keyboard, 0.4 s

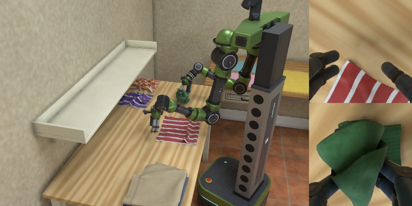R 196 1125 2001, -26 95 -18, 79 32 53, 9, tips 0 -15 146, 12 11 147, -12 10 148. L -39 1095 1538, -23 97 -4, -21 0 98, 60, tips 0 39 145, 12 -38 146, -12 -38 146. Base. Camera 1182, -1 51 86, 100 2 0

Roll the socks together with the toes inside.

R> d6 r7 w3 k8 j12 x9
